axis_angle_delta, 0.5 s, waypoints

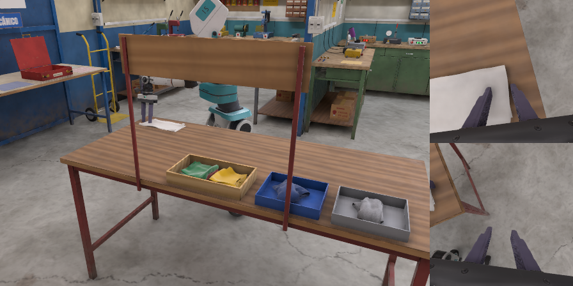R 468 -297 895, 21 6 -98, 2 -100 -6, 44. L 565 -20 816, 17 14 -98, 45 -89 -5, 44. Base. Camera 1278 1944 1523, -49 -78 -39, -85 53 0

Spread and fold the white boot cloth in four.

right position: 0.0 0.0 0.0; rotation: 0.28 0.69 0.67 0.1
left position: -0.2 0.4 -0.3; rotation: -0.61 -0.79 -0.01 0.2; gripper: 3.0
base: 0.0 0.0 0.0
